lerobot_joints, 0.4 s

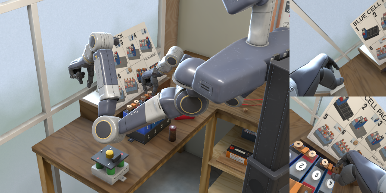R joints 1 41 -35 80 12 -79 18, 582 -11 146, 0 0 -100, 96 29 0, 12, tips 17 27 125, 16 64 126, 7 45 69, -10 42 61, -21 41 56. L joints 45 63 -38 96 33 -105 24, 547 334 324, 0 0 -100, -97 -26 0, 14, tips 15 -26 125, 15 -67 125, 6 -44 74, -10 -40 66, -22 -39 59. Torso joints 632. Base. Camera -666 954 1085, 68 -51 -52, -60 -80 1
{"right_j1.pos": 1.0, "right_j2.pos": 41.4, "right_j3.pos": -34.5, "right_j4.pos": 79.9, "right_j5.pos": 12.1, "right_j6.pos": -78.8, "right_j7.pos": 18.3, "right_grip.pos": 13, "right_thumb_x.pos": 17.1, "right_thumb_y.pos": 26.8, "right_thumb_z.pos": 124.8, "right_index_x.pos": 15.5, "right_index_y.pos": 63.6, "right_index_z.pos": 126.0, "right_middle_x.pos": 6.8, "right_middle_y.pos": 44.7, "right_middle_z.pos": 69.3, "right_ring_x.pos": -10.0, "right_ring_y.pos": 42.0, "right_ring_z.pos": 61.4, "right_little_x.pos": -21.3, "right_little_y.pos": 40.6, "right_little_z.pos": 56.0, "left_j1.pos": 45.2, "left_j2.pos": 62.9, "left_j3.pos": -38.3, "left_j4.pos": 95.7, "left_j5.pos": 33.2, "left_j6.pos": -105.0, "left_j7.pos": 24.4, "left_grip.pos": 14, "left_thumb_x.pos": 15.4, "left_thumb_y.pos": -26.5, "left_thumb_z.pos": 124.6, "left_index_x.pos": 15.3, "left_index_y.pos": -66.9, "left_index_z.pos": 125.2, "left_middle_x.pos": 6.5, "left_middle_y.pos": -43.6, "left_middle_z.pos": 74.1, "left_ring_x.pos": -9.7, "left_ring_y.pos": -40.0, "left_ring_z.pos": 65.8, "left_little_x.pos": -21.5, "left_little_y.pos": -38.8, "left_little_z.pos": 59.4, "t1.pos": 632.1, "forward.pos": 0.0, "left.pos": 0.0, "turn_left.pos": 0.0}

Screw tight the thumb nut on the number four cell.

{"right_j1.pos": 1.0, "right_j2.pos": 41.4, "right_j3.pos": -34.5, "right_j4.pos": 79.9, "right_j5.pos": 12.1, "right_j6.pos": -78.7, "right_j7.pos": 18.3, "right_grip.pos": 2, "right_thumb_x.pos": 2.7, "right_thumb_y.pos": 35.3, "right_thumb_z.pos": 123.9, "right_index_x.pos": 28.3, "right_index_y.pos": 55.4, "right_index_z.pos": 125.2, "right_middle_x.pos": 6.8, "right_middle_y.pos": 44.7, "right_middle_z.pos": 68.5, "right_ring_x.pos": -10.1, "right_ring_y.pos": 41.9, "right_ring_z.pos": 61.4, "right_little_x.pos": -20.9, "right_little_y.pos": 40.6, "right_little_z.pos": 56.2, "left_j1.pos": 45.2, "left_j2.pos": 62.9, "left_j3.pos": -38.3, "left_j4.pos": 95.7, "left_j5.pos": 33.2, "left_j6.pos": -105.0, "left_j7.pos": 24.4, "left_grip.pos": 14, "left_thumb_x.pos": 15.5, "left_thumb_y.pos": -26.3, "left_thumb_z.pos": 124.7, "left_index_x.pos": 15.1, "left_index_y.pos": -66.8, "left_index_z.pos": 125.1, "left_middle_x.pos": 6.4, "left_middle_y.pos": -43.6, "left_middle_z.pos": 73.8, "left_ring_x.pos": -9.7, "left_ring_y.pos": -40.2, "left_ring_z.pos": 65.7, "left_little_x.pos": -21.1, "left_little_y.pos": -38.8, "left_little_z.pos": 58.7, "t1.pos": 632.1, "forward.pos": 0.1, "left.pos": -0.2, "turn_left.pos": 0.0}
